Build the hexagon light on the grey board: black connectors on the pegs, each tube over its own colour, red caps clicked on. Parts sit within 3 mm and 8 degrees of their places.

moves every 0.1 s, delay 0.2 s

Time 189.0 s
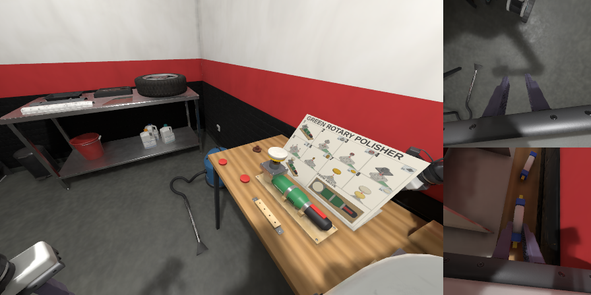C534 R658618364481583553590493544020e630533274 L414609266500600500445500416035e370539205 E474534

R509459473
R509459474
R509459474
R509460474
R508459474
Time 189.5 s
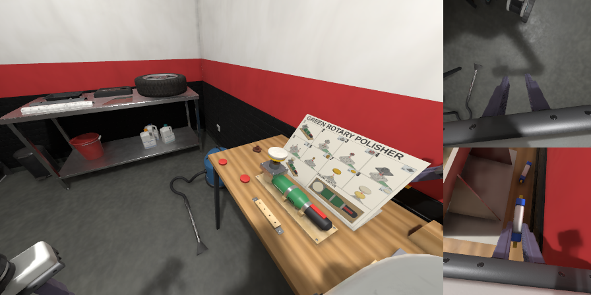C534 R663596350481583553590493544020e632522258 L414609266500600500445500416035e370539205 E474534

R507458475
R503458477
R499459479
R495465484
R493473490
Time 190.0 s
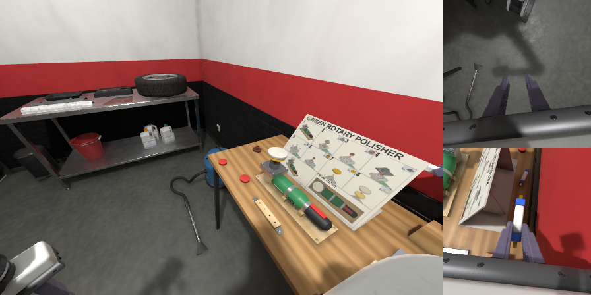C534 R667574337481583553590493544020e629512246 L414609266500600500445500416035e370539205 E474534

R495486496
R499496499
hold
hold
hold
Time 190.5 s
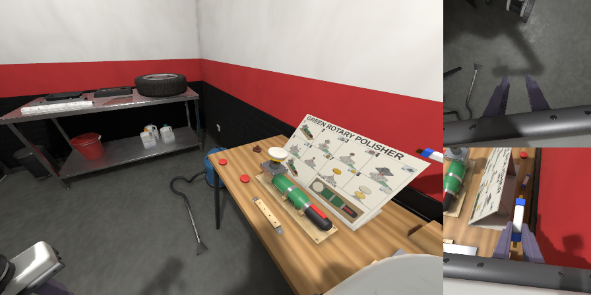C534 R665562332481583553590493544020e627506241 L414609266500600500445500416035e370539205 E474534

B496500500
B489500501
B481500502
B473500502
B466500502
B460500503
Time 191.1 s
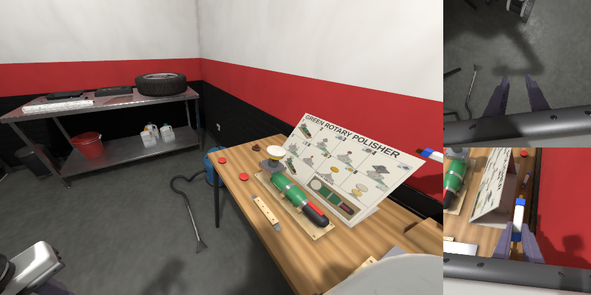C534 R665563332481583553590493544020e627506241 L414609266500600500445500416035e370539205 E474534

B454500503
B448500504
B443500504
B439499505
B436499505
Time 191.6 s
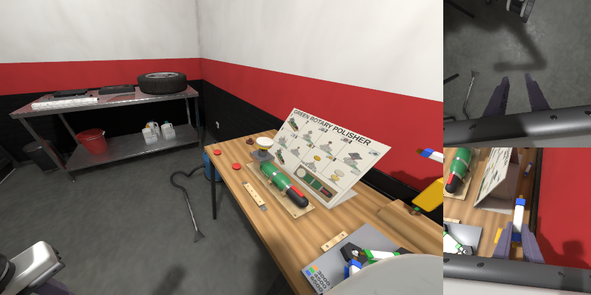C534 R665563332481583553590493544020e627506241 L414609266500600500445500416035e370539205 E474534

B433500505
B432500505
B431500505
B431500505
B432500505
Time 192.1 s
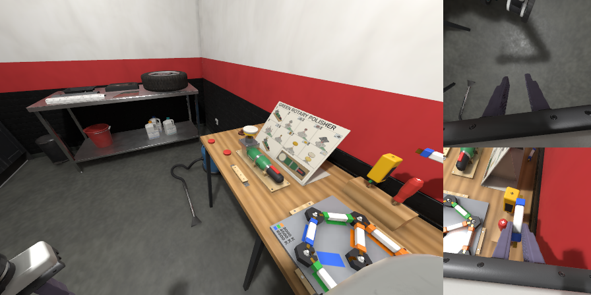C534 R665562332481583553590493544020e627506241 L414609266500600500445500416035e370539205 E474534

B434499505
B436499505
B440500504
B444500504
B449500504
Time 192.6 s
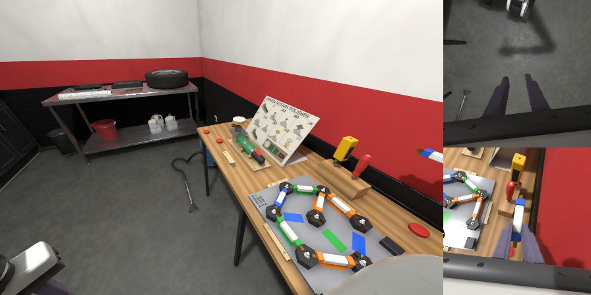C534 R665563332481583553590493544020e627506241 L414609266500600500445500416035e370539205 E474534

B455500503
B462500503
B468500503
B475500502
B483500501
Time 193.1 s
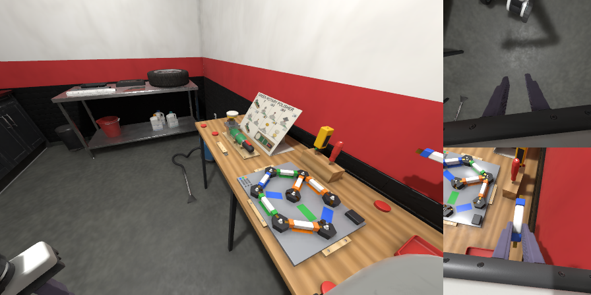C534 R665563332480583553590493544020e627506240 L414609266500600500445500416035e371539204 E474534

B490500500
hold
hold
hold
hold
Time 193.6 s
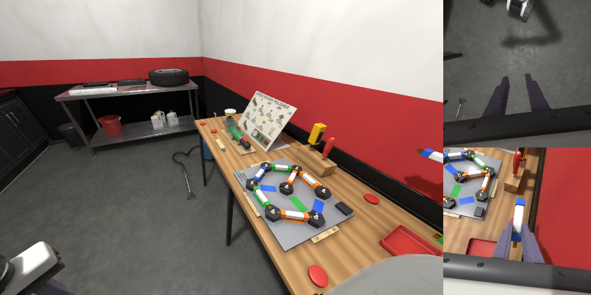C534 R665563332480583553590493544020e627506241 L414609266500600500445500416035e370539205 E474534

hold
R487510505499505500500
R473520511498511500500
R466524513497514500500
R463524512497515501500
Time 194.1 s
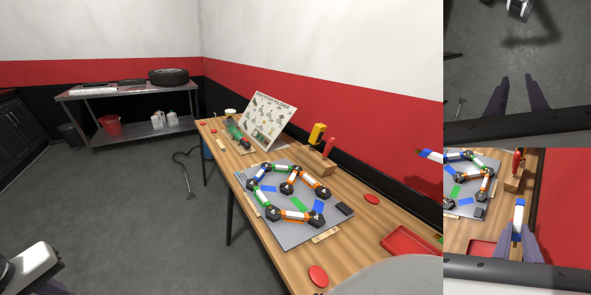C534 R664563332481583553590493543020e626505240 L414609266500600500445500416035e370539205 E474534

R461525511498515501500
R461525511499515501500
R460523510500516501500
R461521508500516500500
R465518505500513500500
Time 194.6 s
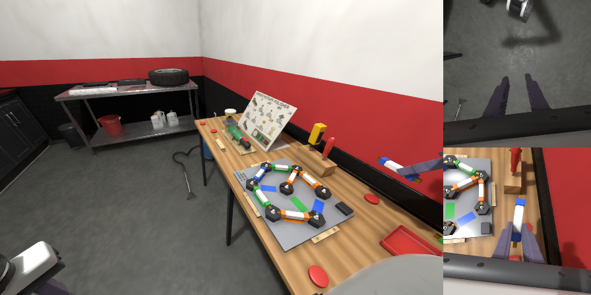C534 R644577339496585552598495517020e619491240 L414609266500600500445500416035e370539205 E474534

R469516503500511501500
R474514501500510501500e476481533
R482510500500508500500e486490520
R487505500501505501500e496498507
R489503500501504502500e501501500
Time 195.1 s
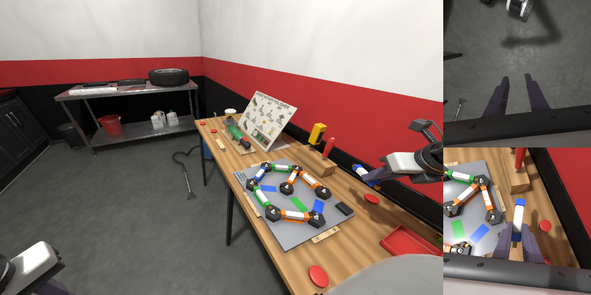C534 R624588342510586551599495489020e604475259 L414609266500600500445500416035e370539205 E474534

R491504500500503501500e503502499
R492504500500503500500e507505497
R492504500501504500500e513510491
R491503500501504500500e518514488
R492503500501503500500e516514490
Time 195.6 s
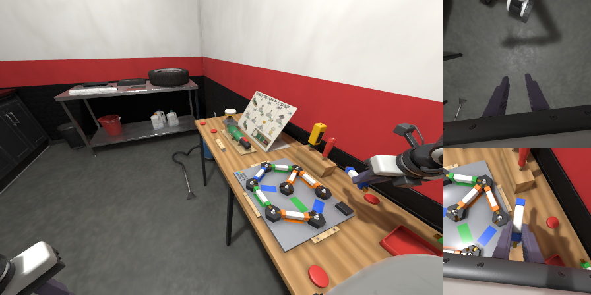C534 R618591342512586550598496483020e604475261 L414609266500600500445500416035e370539205 E474534

R491504500500503500500e513512494
R481507498500507500500e519520496
R466512495501512500500e526530505
R461515493503515499500e527537518
R464518492504515499500e522541532
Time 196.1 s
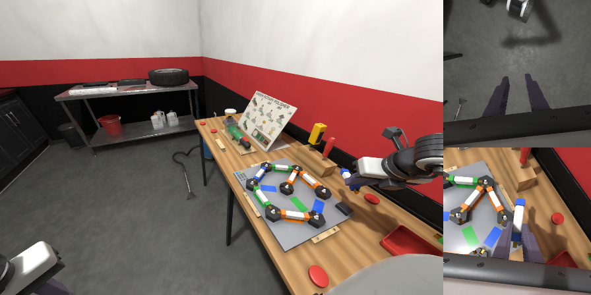C534 R611594341517585549596496473020e613483256 L414609266500600500445500416035e370539205 E474534

R473525494504515500500e517545540
R483533495504516500500
R491534496504514500500
R497528498504510500500
R500518499502506500500
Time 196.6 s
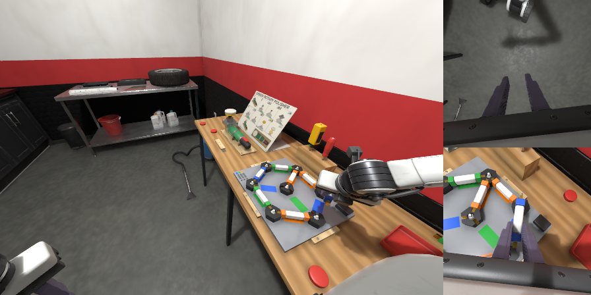C534 R594606338532582548585498447020e625507274 L414609266500600500445500416035e370539205 E474534

R501507499
hold
hold
R500501500
R500504501500500499500
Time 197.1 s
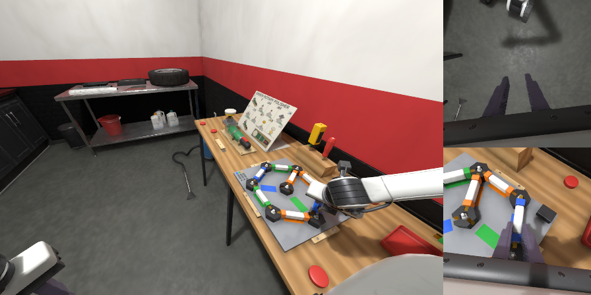C534 R593615337537580547579500438020e625519281 L414609266500600500445500416035e370539205 E474534

R500508501
R500508500499501499500
R500506500
R500504500500500500500
R499503498
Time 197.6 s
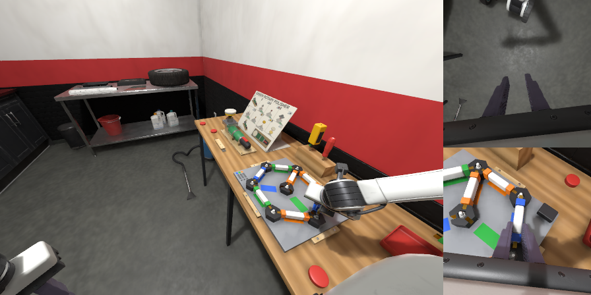C534 R593617337538580547578499438020e625522283 L414609266500600500445500416035e370539205 E474534

R499503498499500501500
R500505500498500502500
R500507501498500502500
R501508501498500502500
hold
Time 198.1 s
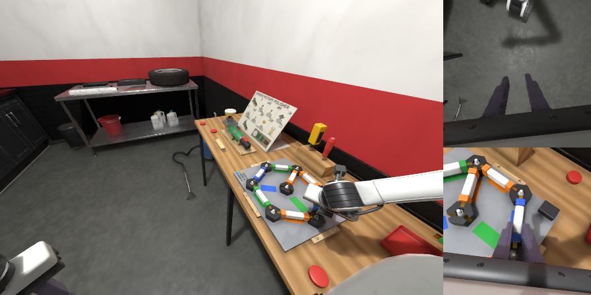C534 R593620337537581545578499438020e625523283 L414609266500600500445500416035e370539205 E474534

R500501500499500500500
R500500500
hold
hold
hold
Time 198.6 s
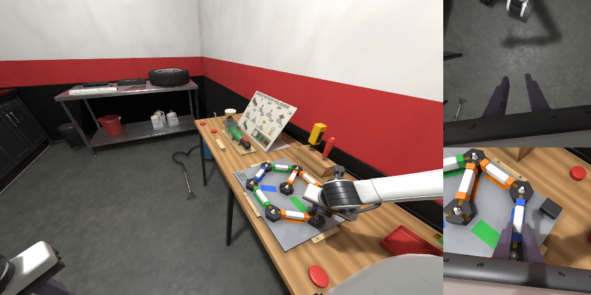C534 R593622337536583543578499438020e625523283 L414609266500600500445500416035e370539205 E474534

R500500500500500500515
hold
hold
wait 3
R500493496499499500506
R500479489498498500500
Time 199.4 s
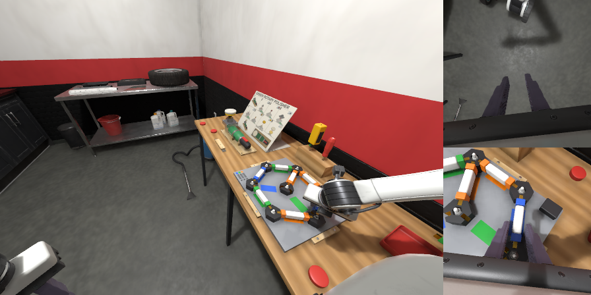C534 R593622337536583543578499438035e625523283 L414609266500600500445500416035e370539205 E474534

R512473486495495499500
R533478488492490497500
R547487492490488497500
R553495494489488498500
R554499494489487498500
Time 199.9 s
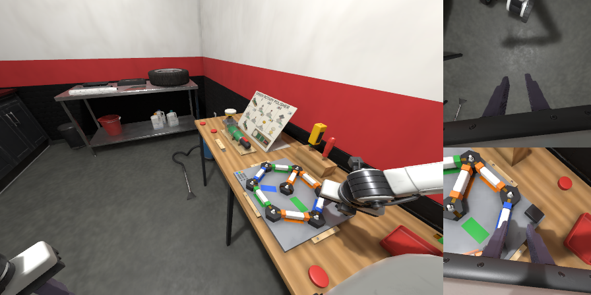C534 R603612332534585540585491448041e624506274 L414609266500600500445500416035e370539205 E474534

R553500492490487498500e479470499
R550501490490488499500e477474511
R545501489491488499500e475479522
R539501489492489499500e474485532
R529500491494492499500e480492528
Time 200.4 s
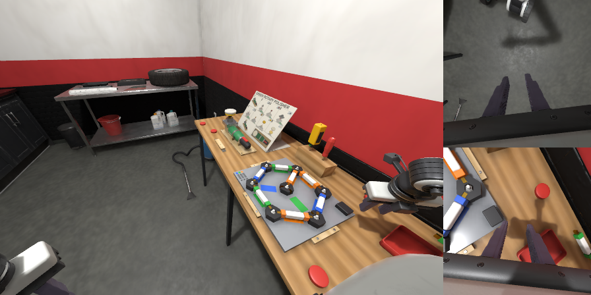C534 R632611328528591529594480471041e613486269 L414609266500600500445500416035e370539205 E474534

R522498495497494499500e498500505
R518499495497495499500
R516501494497495500500
R516501494497495500500
R516500493496495500500e513510482
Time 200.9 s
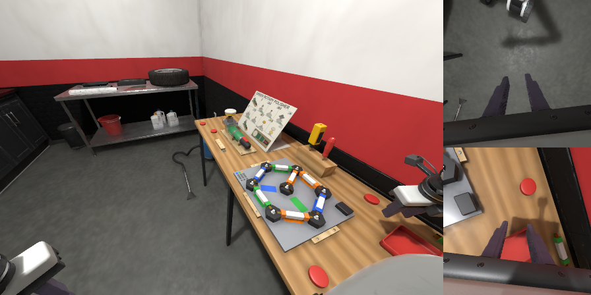C534 R646611323526593525596477486041e609483274 L414610266500600500445500416035e370539205 E474534

R527500487494492499500e515514478
R541500479492488499500e521523468
R547501473491487500500
R546502471491486501500
R544507472491485501500
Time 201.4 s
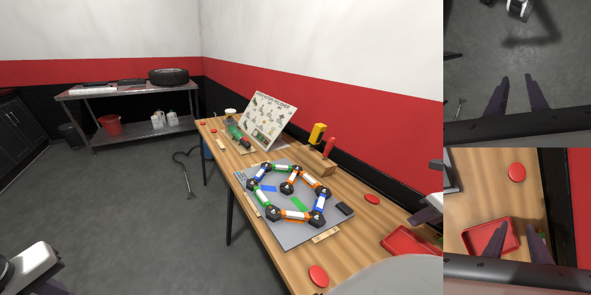C534 R662611316523596518597476504041e620492259 L414609266500600500445500416035e370539205 E474534

R544513473491485501500
R538518479492487500500
R528520487494489500500
R516513494496493499500
R506504498
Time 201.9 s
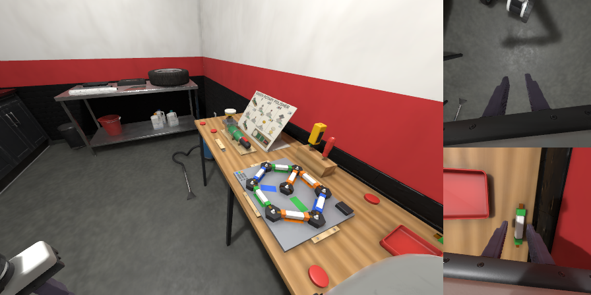C534 R685618302516598508593482532041e629509251 L414609266500600500445500416035e370539205 E474534

hold
hold
R502509501500500500500
R503518501
R502519502
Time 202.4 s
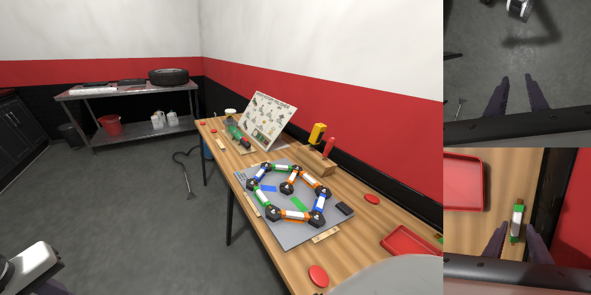C534 R688621301517598506591482536041e630513253 L414609266500600500445500416035e370539205 E474534

R502514501
R501508500
hold
hold
R500500500500500500468
